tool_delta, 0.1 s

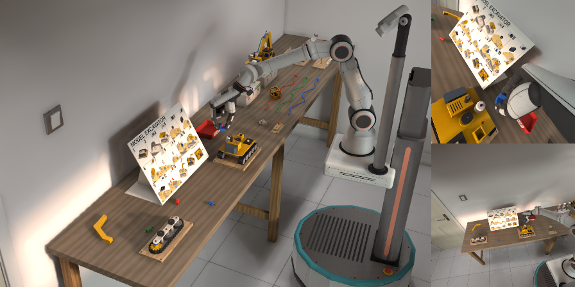R 27 1313 2276, 0 100 -9, -100 -1 -5, 7, tips 21 45 177, 22 83 178, 9 64 89, -15 60 80, -31 59 72. Base. Camera 1447, 0 53 85, 100 0 0

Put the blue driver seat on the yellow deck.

R506480501503501481493t501512497i502489497m500500500r500500500l501500500 B500500500
